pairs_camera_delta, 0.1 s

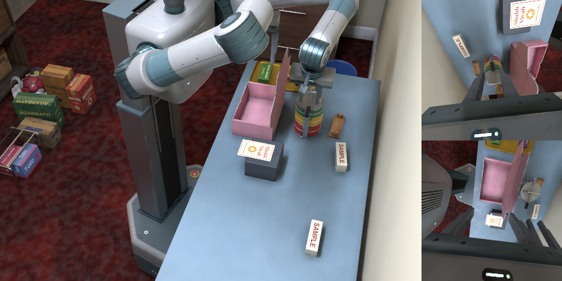R 146 -269 1611, 4 70 72, 96 17 -21, 97. L 318 -135 1607, 13 41 90, -96 -18 22, 40. Base. Camera 1325, -4 -69 -72

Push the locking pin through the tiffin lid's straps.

R: position x=+0 y=+0 z=+0 | L: position x=-3 y=-6 z=-17 | base forward=+0 left=+0 turn_left=+0.0
